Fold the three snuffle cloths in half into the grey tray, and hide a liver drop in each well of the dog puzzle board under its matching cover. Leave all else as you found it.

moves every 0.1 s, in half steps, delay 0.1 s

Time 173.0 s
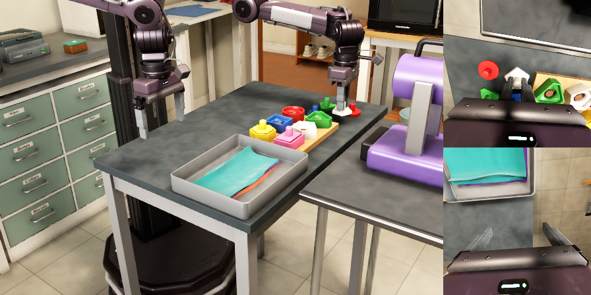C527 R461614497500600500438500422110e392520491 L583633561500600500443500418017e520566618

L492476494500502500500
L484480491
L477482483500504500500
L471486477500504500500
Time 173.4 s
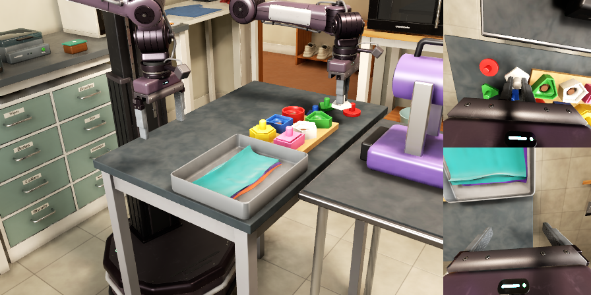C527 R461614497500600500438500422110e392520491 L581628560500600500442500418017e517567615

L467486474500504500500
L461490472500506500500
L460490468500506500500
L458492466500506500500
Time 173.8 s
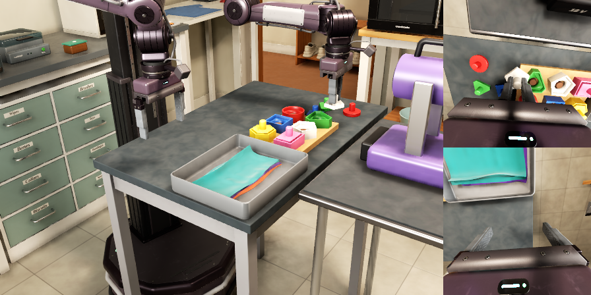C527 R461614497500600500438500421110e392520491 L574625554500600500439500421017e513568613

L458494464500506500500
L456498464500506500500
L458498464500506500500
L458500466498506500500
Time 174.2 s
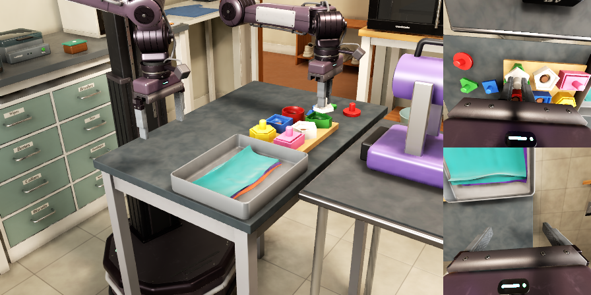C527 R461614497500600500438500421110e392520491 L565624546500600500435500424017e510568611

L460502468498506500500
L463504472500506500500
L467506474500506500500
L471508477
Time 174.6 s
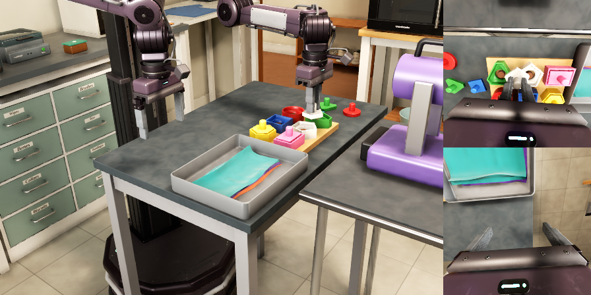C527 R461614497500600500438500421110e392520491 L556625538500600500432500427017e508568609

L477508481500504500500
L483508487
L490508494
L496508500
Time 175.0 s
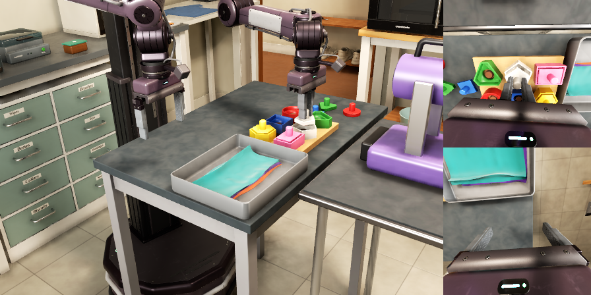C527 R461614496500600500438500422110e392520491 L551627533500600500430500429017e509568609

L498506502
hold
hold
hold
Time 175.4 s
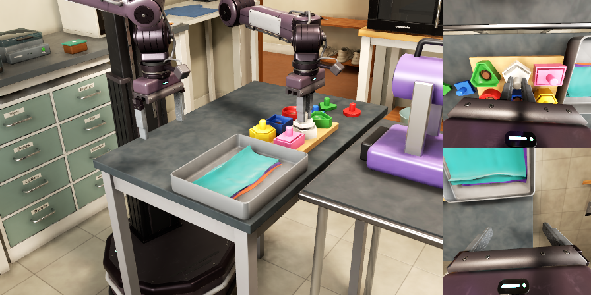C527 R461614496500600500438500422110e392520491 L550629533500600500430500429017e509568609

hold
hold
L500498504
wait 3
L500500502
L500502502
L502502502
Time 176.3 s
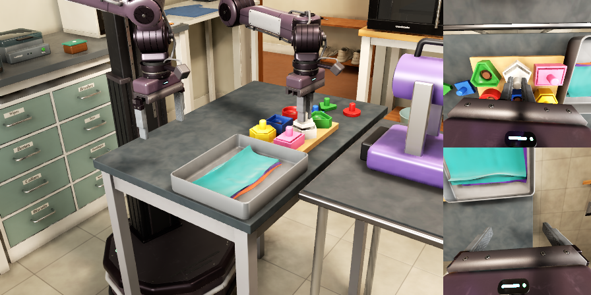C527 R461614497500600500438500422110e392520491 L550629533500600500430500429017e509568609

L502502502
L500502502
L498502502
L498504502
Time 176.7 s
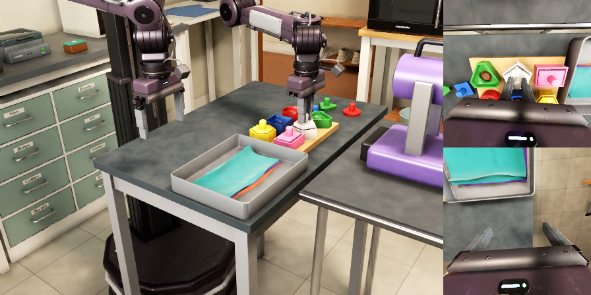C527 R461614497500600500438500422110e392520491 L551630533500600500430500429017e510567609

L500504502
L500504502
L500504502
L498506502
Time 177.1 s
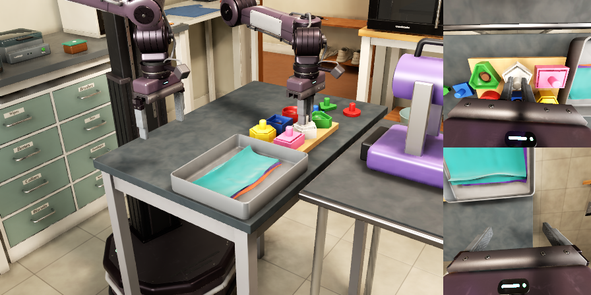C527 R461614497500600500438500421110e392520491 L551631533500600500430500429017e511567609

L498506502
hold
hold
hold
